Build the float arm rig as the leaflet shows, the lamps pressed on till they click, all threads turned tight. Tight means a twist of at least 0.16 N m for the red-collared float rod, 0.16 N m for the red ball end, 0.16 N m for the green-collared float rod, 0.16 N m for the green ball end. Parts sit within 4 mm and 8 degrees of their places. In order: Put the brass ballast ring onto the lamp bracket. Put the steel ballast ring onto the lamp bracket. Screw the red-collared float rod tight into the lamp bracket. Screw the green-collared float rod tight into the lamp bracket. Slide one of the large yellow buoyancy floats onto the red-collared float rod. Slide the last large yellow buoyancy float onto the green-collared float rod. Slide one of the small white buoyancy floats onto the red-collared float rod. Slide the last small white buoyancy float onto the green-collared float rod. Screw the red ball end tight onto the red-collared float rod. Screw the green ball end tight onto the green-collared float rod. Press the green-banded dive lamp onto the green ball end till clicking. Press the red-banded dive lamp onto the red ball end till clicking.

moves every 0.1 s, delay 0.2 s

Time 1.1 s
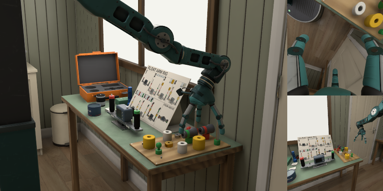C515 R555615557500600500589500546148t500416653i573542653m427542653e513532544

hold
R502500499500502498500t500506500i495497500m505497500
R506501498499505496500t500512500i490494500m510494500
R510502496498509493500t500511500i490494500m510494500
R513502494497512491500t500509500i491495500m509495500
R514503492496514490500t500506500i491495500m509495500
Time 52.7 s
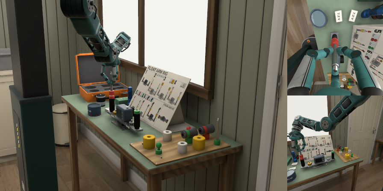C515 R458610714502600501600498495009t500486652i511506652m490506652e457560649

Ri492491494m508493495
Ri492491494m508493495
Ri492491494m508493495
R500501500499503501500t500513493i486487490m514490490
R500501500499508501500t500516491i482484487m518487487
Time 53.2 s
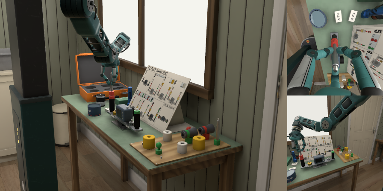C515 R458610714502600502600498495009t500486652i511506652m490506652e457560649

R500501500499513501500i482484486m518487486
R500501500499516501500i482484486m518487487
R500501500500524500500t501516491i482484486m518487487
R500501500500538500500i482484486m518487487
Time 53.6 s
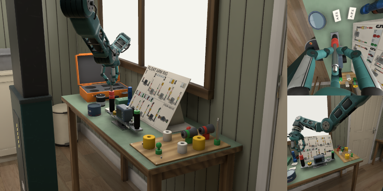C515 R457610714500600500598500479008t500486651i511506652m491505652e457562648

R500501500500548500500i482484486m518487487
R500501500500551500500i482484486m518487487
R500501500500552499500i482484486m518487487
R501501500500552499500i483484486m517487487
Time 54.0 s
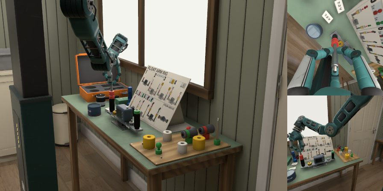C515 R457610714500600499567499425008t500486651i510506652m491505652e453570640

R501501501501544500500i483484486m517487487
R501500501501530500500i483484487m517487487
R501500501500510500500t500508496i491492494m509493494
R501501501500489499500t500499500i499500500m501500500
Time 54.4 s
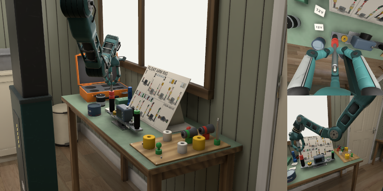C515 R457610714500600500511500401008t500486651i510506652m491505652e449574636

R501501500500470499500i501500500m499500500
R501501500499454500500t500498500i501501500m499501500
R501501501499445500500t500499500i502501500
R501500501500442501500t500499500m499501500
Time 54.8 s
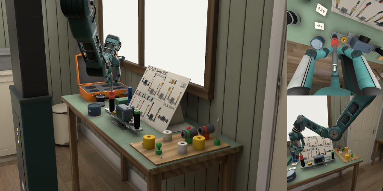C515 R457610714501600499546499411012t500484652i512507652m489506652e451572638

R500499500500442501500t500499500
R500499500500442501500m499501499
R500499500500450501500t500504500i498499500m501499500
R500499501500460501500
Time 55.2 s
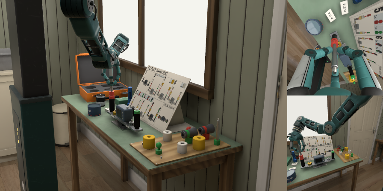C515 R458611714501600500597499475015t500483652i513508652m488507652e457563647

R499500501500481500500
R500500500500506500500t500502499i495497498m504498498
R500500499500529500500t500508495i488493492m512493492
R501500499500546500500t500514492i481489487m519489487
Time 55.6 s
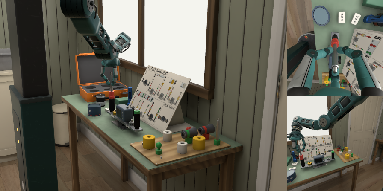C515 R457610715501600500600499504012t500485652i512507652m488507653e457557652

R500500500500555500500t500512493i483490489m516491489
R500499500500557500500t500514493i482490489m517490489
R500499499501557500500t500514492i482490488m518489488
R500499499501558499500
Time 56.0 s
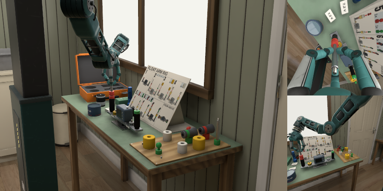C515 R457611714500600499583499445009t500486651i510506651m490506651e456566644

R500499500501551499500
R500499500501540500500
R500498500500519500500t500507497i491495495m510494495
R501498500500494500500t500499500i499500500m501500500
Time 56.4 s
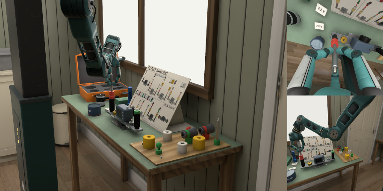C515 R457611714500600499521499402008t500487651i510506651m490506651e450573636

R501499500500471500500i501500500m499500500
R501499500500454500500t500498500i501501500m499501500
R500500500500445500500m499500499
R500500500500443500500
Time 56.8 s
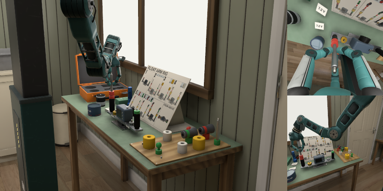C515 R457610714501600499546499411013t500484652i512507652m488507652e451572638

R500500500500443501500
R500500500500443501500
R500500500500449500500t500503501i499499501m502499501
R500499500500460500500i501501501
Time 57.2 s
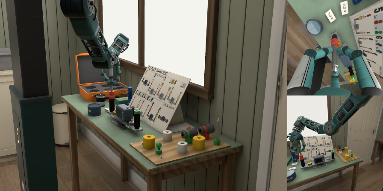C515 R458611714501600500597499474014t500483652i512507652m488507651e457563647

Rt500501500i498499499m501499500
R500500500500506500500t500506496i489494493m508495494
R500500500500529500500t500510494i485491491m513492491
R500500500500546500500
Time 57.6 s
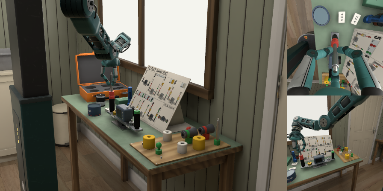C515 R457610714501600500600499504011t500485652i512507652m489506652e457558651

R500499500500555500500t500509495
R500499500500557500500
R500499500500557500500t500511494i485492491m514492491
R500499500501557500500t500513493i483491489m516490489
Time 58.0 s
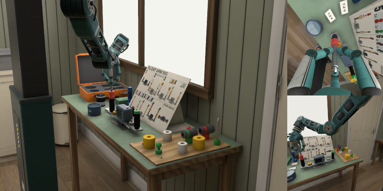C515 R457611714501600499577499436009t500486651i510506651m490506651e454568642

R500499500501551500500t500514492i483490488m517490488
R500498500501540500500i483490489
Rt500507497i491495495m509495495
R501498500500494500500t500499500i500500501m500500501
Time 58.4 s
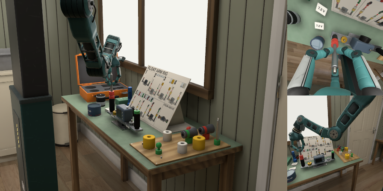C515 R457611714500600499521499402008t500486651i510506651m490506650e450573636

R501499500500471500500i501500500m499501500
R501499500500454500500t500498500i501501500m499501500
R500500500500445500500m500500499
R500500500500442500500
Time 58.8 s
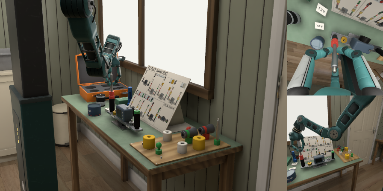C515 R457610714501600500546499411013t500484651i512507652m488507652e451572637

R500500500499442500500
R500500500499443500500
R500500500500449501500t500498501m499500501
R500500500500460501500t500504498i493496496m506497497
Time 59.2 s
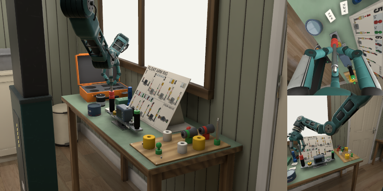C515 R458610714502600500594498465013t500483651i512507652m488507651e455566644

Rt500511495i485491491m513492492
R499499500500506500500t500516492i480489487m518489488
R499499500500530500500t500509496i488493493m511494494
R500499500500546500500i488493493
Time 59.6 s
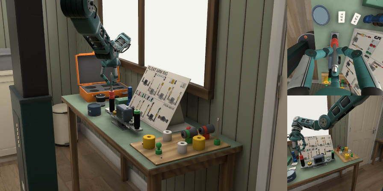C515 R458611714501600500600499504009t500486651i510506651m490506650e457558651

R500499500500554500500
R500499500501557500500i487492492m511493493
R500499500501558500500t500511495i485491491m513492492
R500499500500557500500t500513494i483490489m516491490
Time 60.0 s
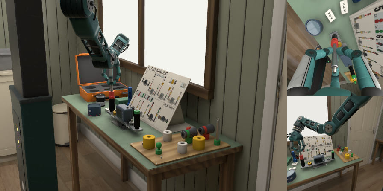C515 R458611714501600499577499436009t500485651i510506651m490506650e454568642

R500499501500551500500t500513493i482490488m516491489
R500499501501540500500m516491489
R500499501501525499500
R501499501500511499500
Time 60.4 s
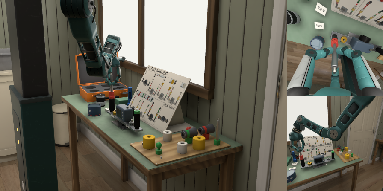C515 R457611714500600499515499401008t500486651i510506651m490506650e449574636

R501499501500503500500
hold
hold
R501499501500488500500t500507497i491495495m509495495
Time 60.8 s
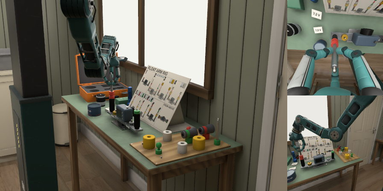C515 R457611714500600500504500400008t500486651i510506651m490506650e448574635

R501499501499474500500t500501500i499500500m501500500
R501499501499459500500t500499500i501500500m499500500
R501499501500448500500t500499500i501501500m499501500
R501500500500443500500t500499499m500500499
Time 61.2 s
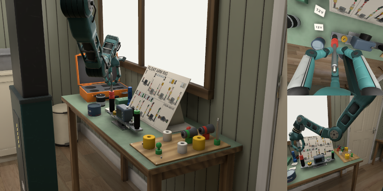C515 R457610714501600499536499407011t500484652i511507652m489507651e450573637

R500500500500441501500
R500500500499441501500
R499500499499444501500t500497501i500500501m497502501
R499500499499454501500t500500501i498499499m501499500
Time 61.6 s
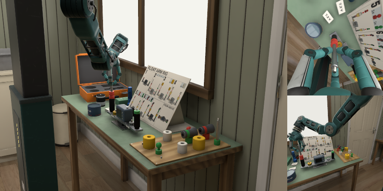C515 R458610715502600500589499455013t500483651i512507651m488507651e455567643

R499499500500468501500t500507497i490494494m509495495
R499499500500493501500t500514493i482490488m518490489
R499499499500518500500t500511494i484491490m514492491
R500499499500539500500t500508497i487493493m511494494
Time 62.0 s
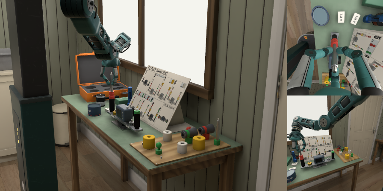C515 R458611715501600500600499508009t500485650i510506650m490506650e458557652

R500499499500551500500t500509495i486492491m513493492
R499499499500556500500t500510495i485491490m514492491
R499499500500557500500t500512494i483490489m516491490
R499499500501558500500
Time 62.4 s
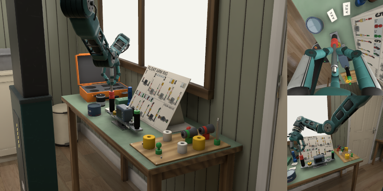C515 R458611714501600499583499445009t500485650i510506650m490506650e455567643

R499499500501556500500
R499499500501546500500
R500499501500531500500t500509496i487493492m512493493
R500499501500506500500t500503499i495497498m504498498
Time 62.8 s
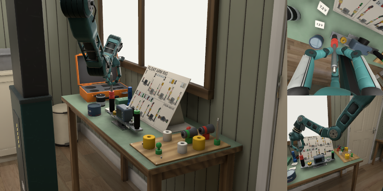C515 R457611714500600499521499402008t500485650i509505651m490506650e449574636

R500499501500482500500t500499500i501500500m499500500
R500499501500462500500
R500500500500449500500
R500500500500443500500
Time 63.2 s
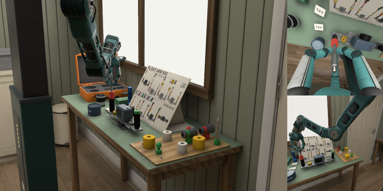C515 R457610714501600499536499407012t500484651i511507651m488507651e450573637

R500500500500442501500
R500500500499442501500
R500500500500444500500t500499501m500500501
R500499500500454501500t500505498i491495495m507496496
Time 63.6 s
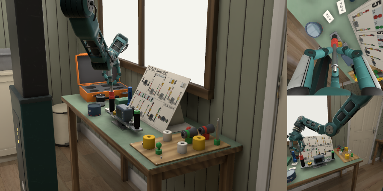C515 R458611714501600500593499465012t500484651i512507651m488507650e456564646

R499499500500469501500t500512494i483490489m515492491
R499499500500494500500i484491490
R499499500500518500500t500512494i483490489m514492491
R499499500500539500500t500512494i482490488m514492491
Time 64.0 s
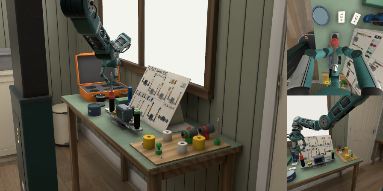C515 R458611714501600500600499508009t500485650i510506651m491505649e458557652

R499499500500552500500
R499499500500556500500
R499499500501557500500
R499499500501557499500
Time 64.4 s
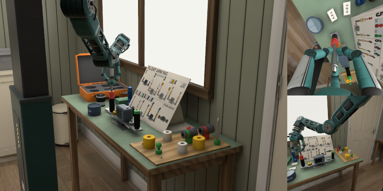C515 R458611714500600499583499444008t500485650i510506650m491505649e455567643

R500499501500555499500
R500499501500545500500
R500499501501532500500t500509496i487492492m511494494
R501499501501507500500t500503499i495497498m504498498
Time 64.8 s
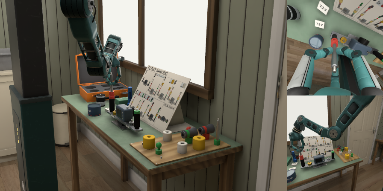C515 R457611714500600499521499402008t500485650i510506650m491505649e449574636

R501499501500482500500t500499500i501500500m499500500
R501499501499461500500
R501500501500449500500
R501500500500443500500
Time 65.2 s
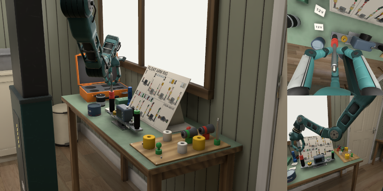C515 R457610714500600499537499407012t500484651i511507651m489507650e451573637

R500500500500441500500m502499499
R500500500500441501500
R499500500499444501500t500496502i500500502m496502502
R499499500499454501500t500502500i495497498m503498499
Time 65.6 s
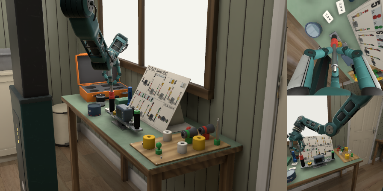C515 R458610714502600500589498455012t500483651i511507651m488507650e455567643

R499499500499468501500t500509496i487493493m511494494
R500500499500494501500t500516492i481489486m519489488
R499499499500518500500t500510495i485491490m513492492
R499499499500539500500t500507497i489494493m510495495
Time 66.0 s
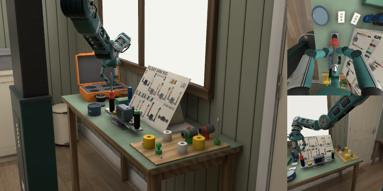C515 R458611715501600500600499508009t500485650i510506651m490506650e458557652

R499499499500551500500t500508496i487493492m511494493
R499499499500556500500t500510495i485491490m514492491
R499499500500557500500t500512494i483490489m515491490
R499499500501557500500
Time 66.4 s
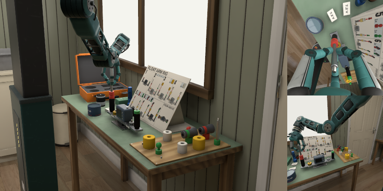C515 R458611714501600499583499445009t500485650i510506651m490506650e455567643

R499499500501555499500
R500499501501546499500
R500499501501534500500
R500499501501518500500
